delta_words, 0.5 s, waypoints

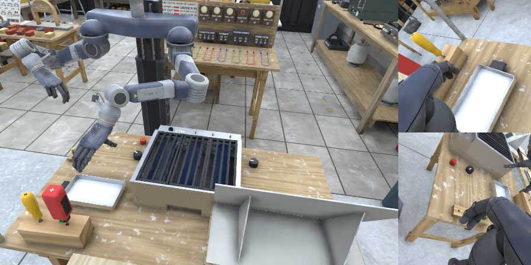R -614 587 998, 0 100 0, 88 0 -48, 56, tips 15 11 124, 24 82 125, 6 82 125, -10 40 66, -21 39 59. L -342 621 653, 0 100 1, 65 -1 76, 96, tips 15 29 113, 21 -122 114, 4 -122 115, -13 -123 112, -29 -119 90. Base. Camera 761, 2 61 79, 100 -4 0

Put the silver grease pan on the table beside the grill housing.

R right 0 close 1t500500500i500500500m500500500r500499499l500500500 L left 50 down 22 near 42 tipnear 1 ccw 21t500500500i500500500m500499500r500500500l500500500 B500500500
